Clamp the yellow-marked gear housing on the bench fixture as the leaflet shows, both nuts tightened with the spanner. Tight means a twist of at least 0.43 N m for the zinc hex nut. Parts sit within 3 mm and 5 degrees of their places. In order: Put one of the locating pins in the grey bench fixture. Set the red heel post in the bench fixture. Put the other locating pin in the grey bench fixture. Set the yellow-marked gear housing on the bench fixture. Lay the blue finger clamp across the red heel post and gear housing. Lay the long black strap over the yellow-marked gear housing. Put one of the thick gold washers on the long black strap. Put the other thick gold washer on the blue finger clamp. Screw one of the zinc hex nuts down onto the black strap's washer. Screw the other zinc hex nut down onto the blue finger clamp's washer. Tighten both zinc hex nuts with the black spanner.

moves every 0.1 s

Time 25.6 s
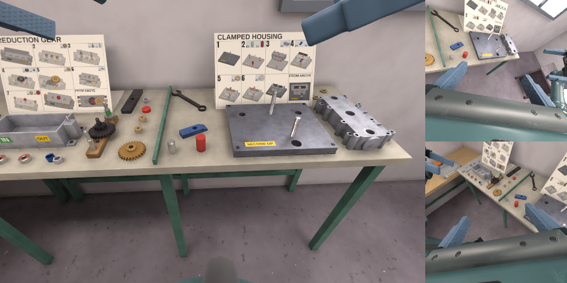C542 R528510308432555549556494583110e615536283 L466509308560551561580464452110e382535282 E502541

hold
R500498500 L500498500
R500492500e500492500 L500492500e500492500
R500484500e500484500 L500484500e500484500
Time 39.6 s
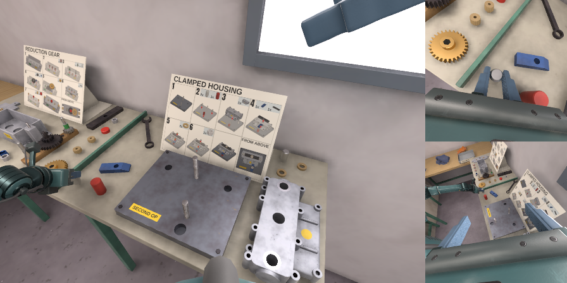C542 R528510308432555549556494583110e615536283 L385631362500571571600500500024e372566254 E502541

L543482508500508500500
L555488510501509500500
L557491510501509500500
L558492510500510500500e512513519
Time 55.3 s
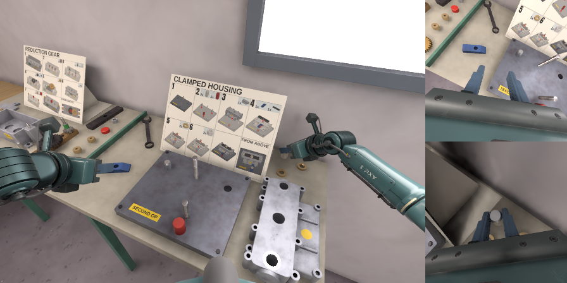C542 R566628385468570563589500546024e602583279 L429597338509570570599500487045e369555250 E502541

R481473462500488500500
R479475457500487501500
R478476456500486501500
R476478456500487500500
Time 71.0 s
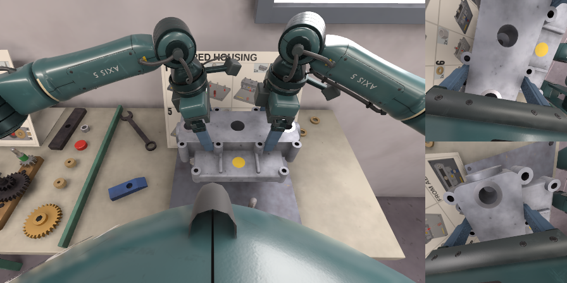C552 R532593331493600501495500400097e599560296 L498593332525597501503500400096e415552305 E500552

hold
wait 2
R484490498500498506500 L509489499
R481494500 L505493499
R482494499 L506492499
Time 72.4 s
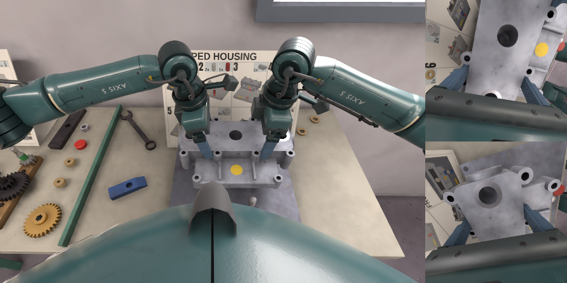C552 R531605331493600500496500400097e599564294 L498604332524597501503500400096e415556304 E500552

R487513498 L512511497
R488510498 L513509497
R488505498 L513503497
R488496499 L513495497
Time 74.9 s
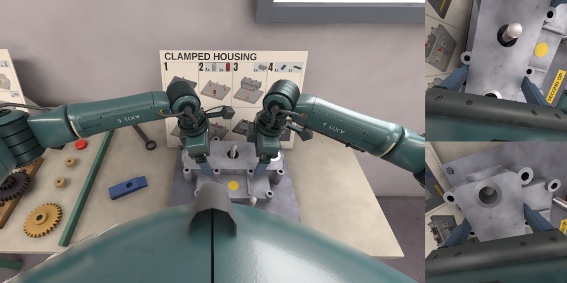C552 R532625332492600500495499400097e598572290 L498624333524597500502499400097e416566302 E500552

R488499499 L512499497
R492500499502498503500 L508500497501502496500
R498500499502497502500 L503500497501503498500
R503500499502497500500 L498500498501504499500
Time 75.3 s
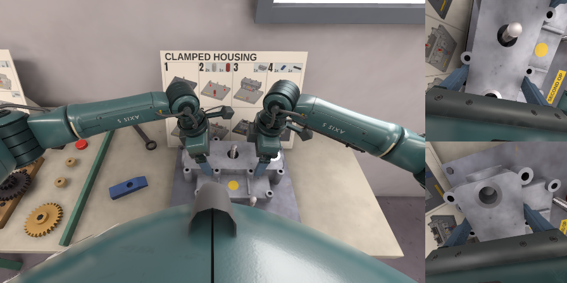C552 R532625332491600500495500400097e599573290 L498624333525597500502500400097e416566302 E500552

R507500499501496499500 L493500498501504500500
R507500499 L493500498
hold
hold
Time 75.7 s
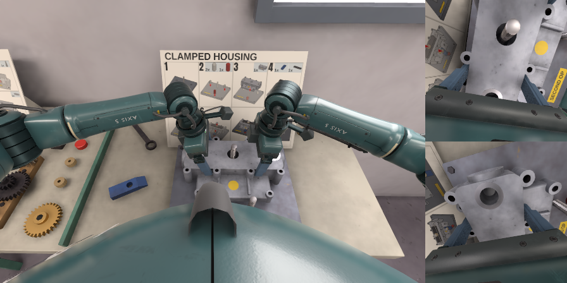C552 R532625332491600501498500400096e599572290 L497624333526596500499501400096e415566301 E500552

R507500499500499499514 L494500498500501501514
hold
hold
L500499500
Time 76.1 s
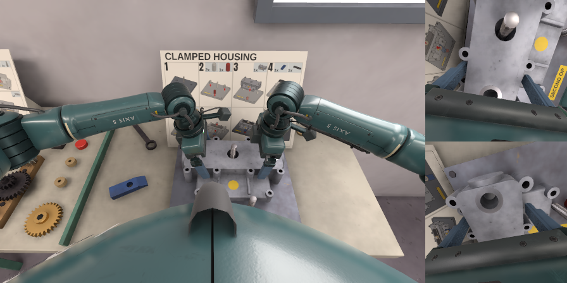C552 R534625332492600500498500400110e600572290 L496624333526597500499500400110e414566301 E500552

hold
hold
R500493500 L500493500
R500483500 L499483500
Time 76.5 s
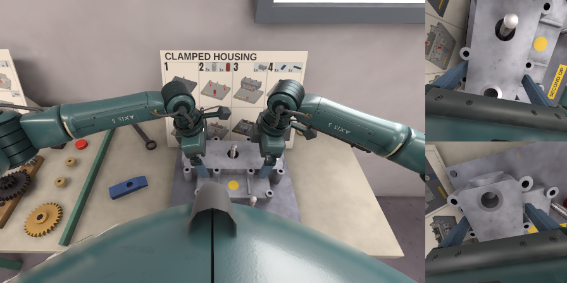C552 R534623332492600500499500400110e600572290 L496622333526597500499500400110e414566301 E500552

R508474503501498498500 L491477498500498500500
R520471507501494496500 L479477495500494498500
R522476507501493496500 L478483494500493497500
R512488503 L488492497
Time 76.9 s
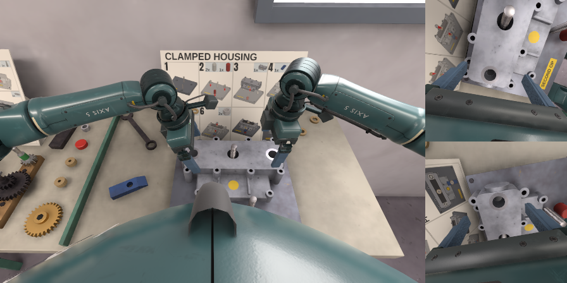C552 R541613334496600502506502400110e604566291 L489614331528596502506501400110e406562299 E500552

L497498499500499500500
hold
hold
R521495507501493496460 L480501495500493497460
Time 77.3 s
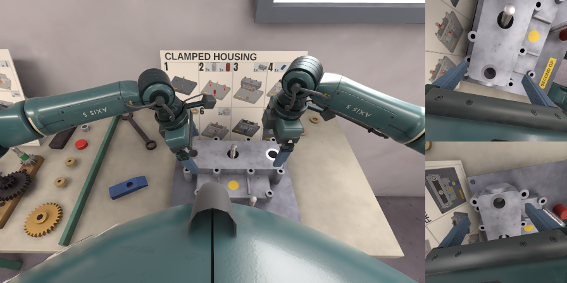C552 R541612334496600502507502400110e604566290 L488614331528596503507501400110e405562298 E500552

R543490515501486492460 L460503489500487495460
R552487518502483490460 L451504486500485494460
R552487517502483490460 L451506486501486494460
R552487517502483491467 L454512486501488495500
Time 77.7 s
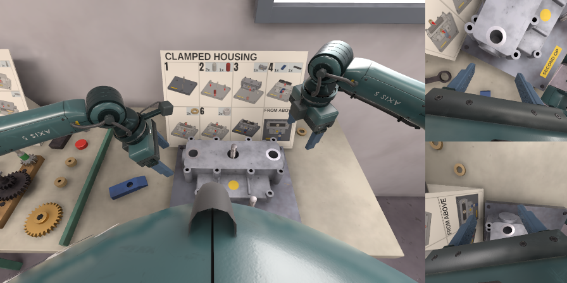C552 R563607341510599505531502405078e611559287 L467616325535593511528501404076e387561283 E500552

R552488518502483491500 L454517486500490496500
R549491516503483491500 L455519486500492497500
R545495516505483491500 L455519486501493497500
R533503520506483492500 L456518486501493497500
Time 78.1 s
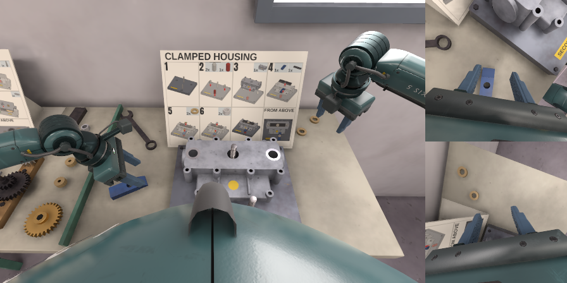C552 R584604349520597514554501416058e617554282 L448624319538591516539500408059e374557264 E500552

R519512524507483493500 L459516487501493498500
R510518527508483494500 L468513490500494498500
R507519528509483495500 L478510493500496498500
R506519529509483495500 L488505496
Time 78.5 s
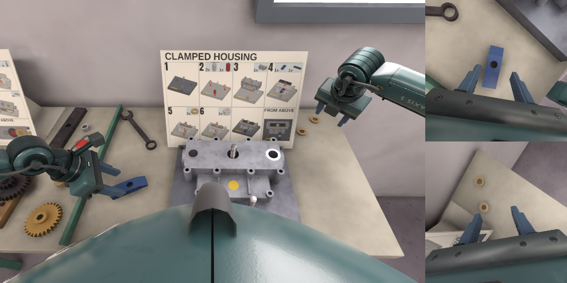C552 R589611360523592531574504433058e617555281 L436629315540590520546499411059e369551253 E500552

R506519529508483494500
R505519529508483494500
R505519529509484495500e496505503
R505519528509484495500
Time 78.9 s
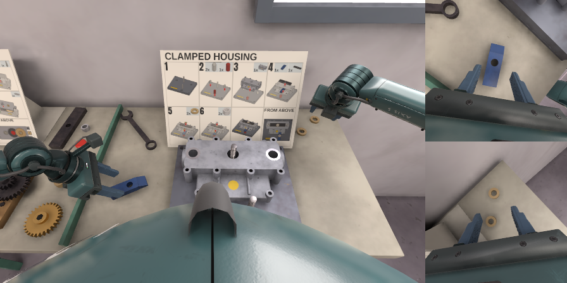C552 R591619372521586546588504453058e616558282 L435629315539590520546499411059e369550252 E500552

R505519528509483495500
R504518527508483495500
R504517526508485496500
R503513521506488496500
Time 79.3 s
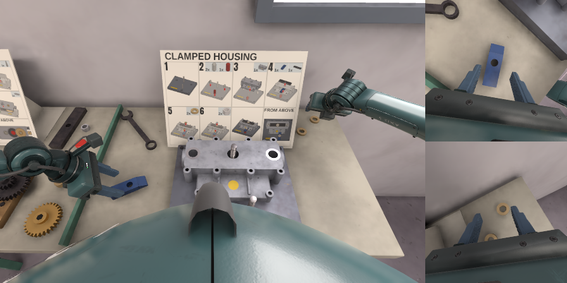C552 R594626383515579560597501475058e613561284 L435629315539590520546499411059e369551252 E500552

R502510514504492497500
R500505507503495499500
hold
hold
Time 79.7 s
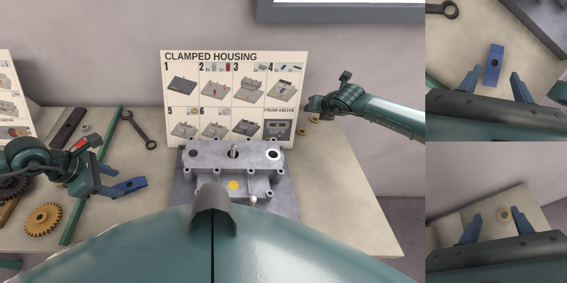C552 R594628386513576563598500481058e611563285 L435629315539590520546499411059e369551252 E500552

hold
L502508503
L504515505500500501500
L505519505500501501500
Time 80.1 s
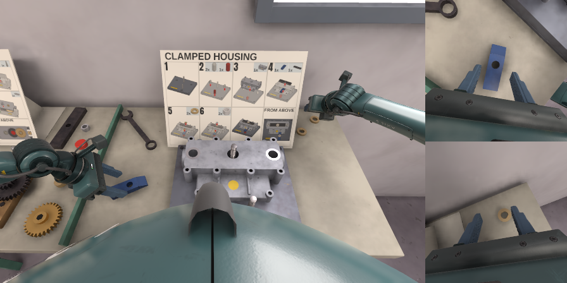C552 R594628386513576563598500481058e611563285 L436633317539590520546500411059e369553254 E500552

L505519505
L504517503
L502513502
L501508500e501501503
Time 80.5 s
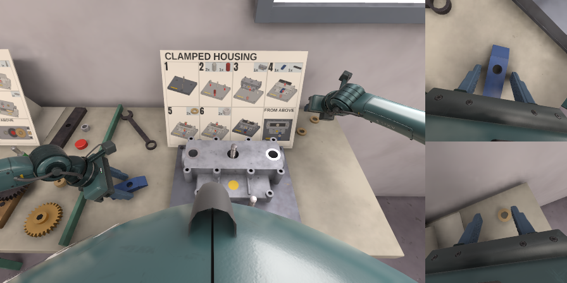C552 R594628386513576563598500481058e611563285 L438640318539590520545500411059e371557257 E500552

Le500498502
hold
hold
L500500500500500500460
L500500500500500500460
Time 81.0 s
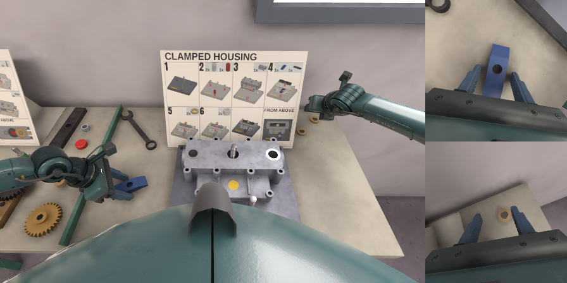C552 R594628386513576563598500481058e611563285 L438640318539590520545500411056e372557257 E500552

L500500500500500500460
L500499500500500500460
L500499500500500500462
hold
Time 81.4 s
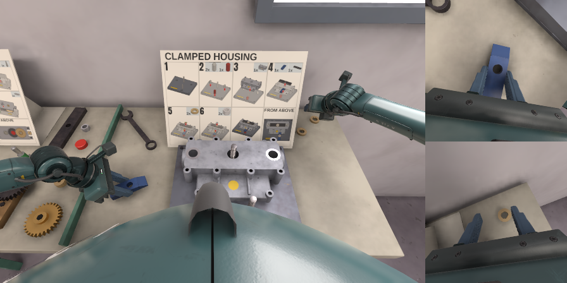C552 R594628386513576563598500481058e611563285 L438640318539590520545500411034e372557257 E500552

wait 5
L500499501
hold
hold
hold
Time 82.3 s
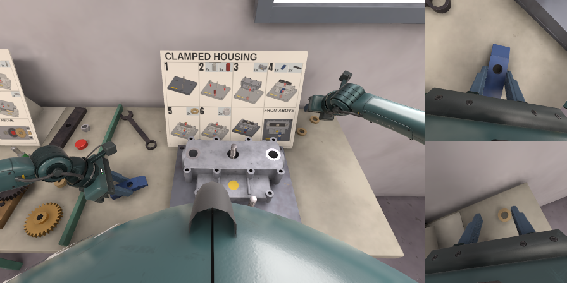C552 R594628386513576563598500481058e611563285 L438640318539590520545500411034e372557257 E500552

L501488500
L504476501500499500500
L515467504501495500500
L527465506501492500500
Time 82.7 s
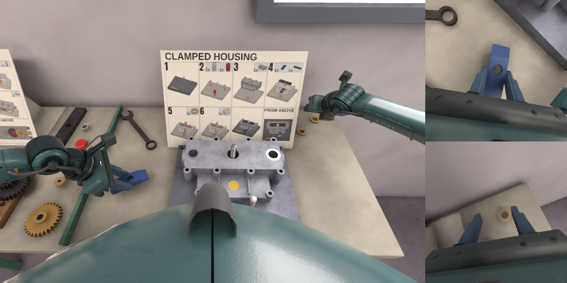C552 R594628386513576563598500481058e612563285 L442630319538590522550501413034e371555257 E500552

L536465509500490500500
L539466509500488500500
L541467505500487500500
L540468499500486500500
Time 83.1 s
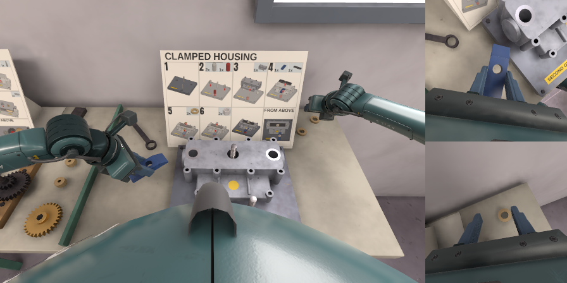C552 R594628386513577563598500481058e611563284 L459616321533590528564501423034e376559266 E500552

L541475491500484499500e521513530
L543482484501482499500
L545489480501482499500
L547493479500482499500
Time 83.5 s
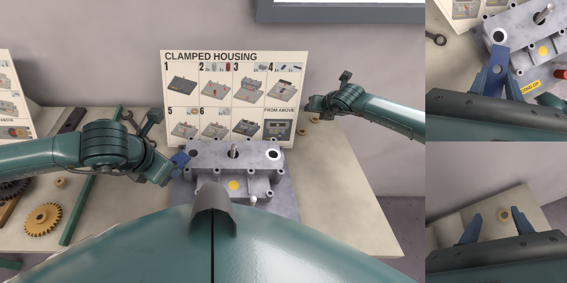C552 R594628386513576563598500481058e611563285 L477610315525590536581501441034e388567280 E500552

L546495479499482499500
L547494478499481500500e564526534
L546494479500481500500e568511535
L547494479500482499500e570496535
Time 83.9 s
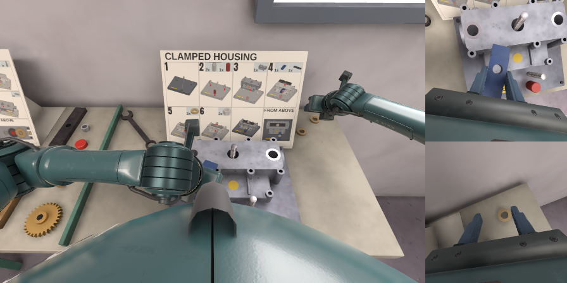C552 R594628386513576563598500481058e611563285 L497608306514590541594501466034e414577295 E500552

L547495478500482499500e572487532
L546495478500482500500e574482525
L544495479500483500500e571479516
L540496480500484499500e563477509
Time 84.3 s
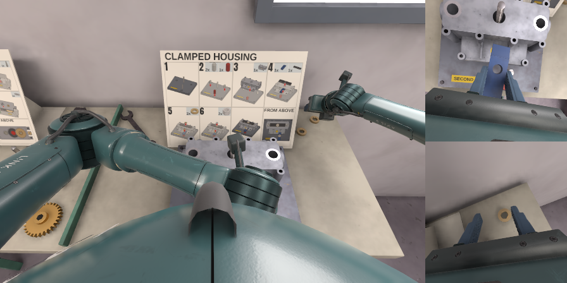C552 R594628386513576563598500481058e611563285 L516607297503590544600501491034e444570305 E500552

L529503487500489499500e543481505
L516510495499494500500e522487503
L506509500e507493502
L501502500500499499500
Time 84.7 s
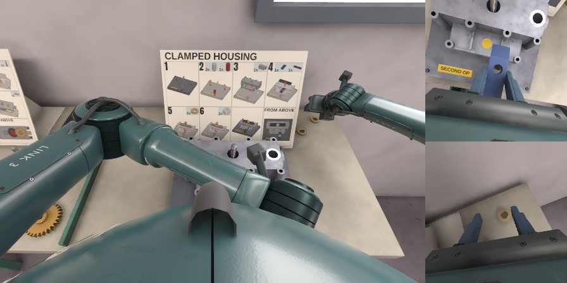C552 R594628386513577563598500481058e611563284 L522610295500590543600501499034e457564306 E500552

L500499499
hold
hold
hold
L503504502500501501500e503493502
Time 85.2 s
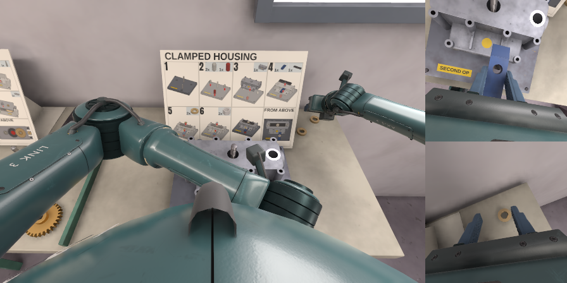C552 R594628386513576563598500481058e611563285 L522610295500590543600500499034e456564307 E500552

L505508505e505487504
L504509505e504487504
L502508501e502491503
L500507500e502492502
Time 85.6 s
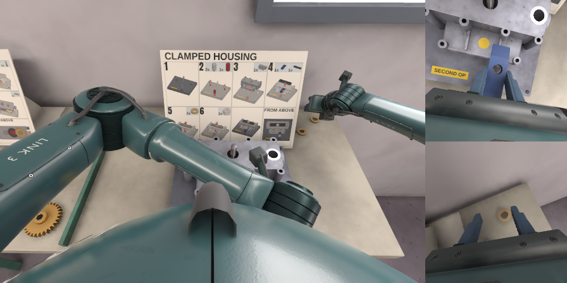C552 R594628386513577563598500481058e611563284 L524614297500590543600501499034e458560308 E500552

L500507499e503494501
L500504500
hold
hold
hold
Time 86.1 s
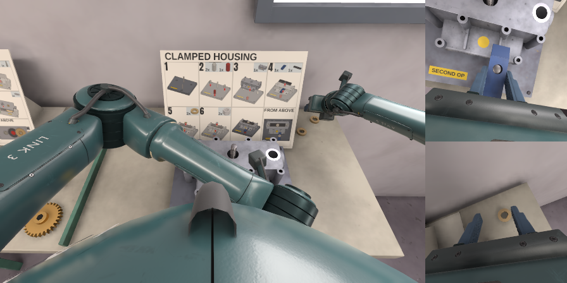C552 R594628386513576563598500481058e611563285 L524616297500590543600501499034e459559308 E500552

L499504499
L500510499
L500513500
L500513500
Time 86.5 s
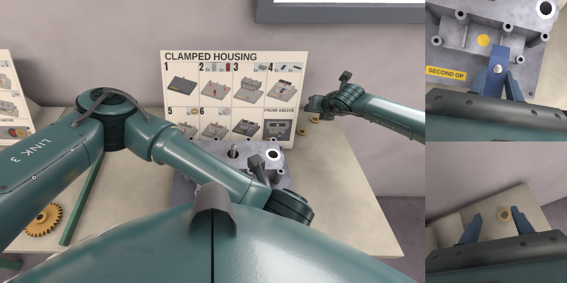C552 R594628386513576563598500481058e611563285 L524619297500590543600501499034e459560308 E500552

L500511499
L500508499
hold
hold
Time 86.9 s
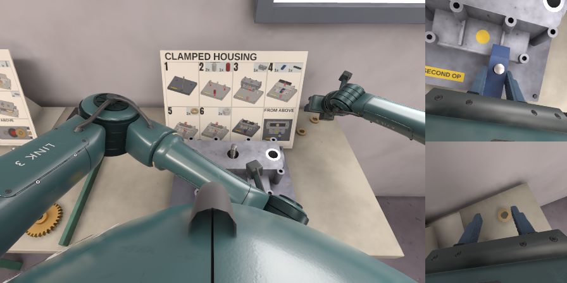C552 R594628386513576563598500481058e611563285 L524624297500590543600501499034e459562307 E500552

L500499500
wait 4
L500499499
hold
hold
L500500500500501500532
hold
